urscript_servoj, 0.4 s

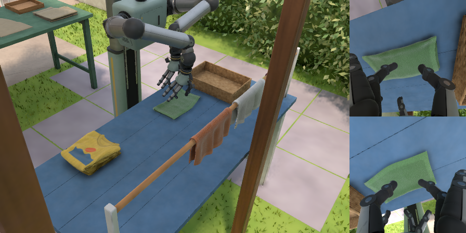R joints 115 29 -122 102 -70 23 -91, 508 -179 898, -11 -2 -99, -33 -94 6, 46, tips 0 -33 145, 23 100 131, 0 31 147, -23 102 129. L joints 109 -1 -105 109 -67 7 92, 397 -91 887, 9 -7 -99, 33 94 -3, 45, tips 0 32 145, 23 -102 129, 0 -30 147, -23 -103 129. Torso joints 666. Base. Camera 1389 -1406 1908, -48 63 -61, 78 62 3
servoj([2.0121, 0.5077, -2.1343, 1.7796, -1.2264, 0.3948, -1.5955]) # right
rq_move(162) # right
set_thumb([0.000, -0.033, 0.145]) # right
set_index([0.023, 0.100, 0.131]) # right
set_middle([0.000, 0.031, 0.147]) # right
set_ring([-0.023, 0.102, 0.129]) # right
servoj([1.9030, -0.0233, -1.8397, 1.9064, -1.1707, 0.1168, 1.5976]) # left
rq_move(164) # left
set_thumb([0.000, 0.032, 0.145]) # left
set_index([0.023, -0.102, 0.129]) # left
set_middle([0.000, -0.030, 0.147]) # left
set_ring([-0.023, -0.103, 0.129]) # left
set_torso([0.666])
set_base([0.000, 0.000, 0.0000])

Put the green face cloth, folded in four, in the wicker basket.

servoj([1.9796, 0.3857, -2.1460, 1.6917, -1.1947, 0.4097, -1.7934]) # right
set_index([0.023, 0.103, 0.129]) # right
set_ring([-0.023, 0.102, 0.130]) # right
servoj([1.8727, -0.1046, -1.8308, 1.8068, -1.2022, 0.1004, 1.8163]) # left
set_index([0.023, -0.102, 0.130]) # left
set_middle([0.000, -0.031, 0.147]) # left
set_ring([-0.023, -0.102, 0.129]) # left
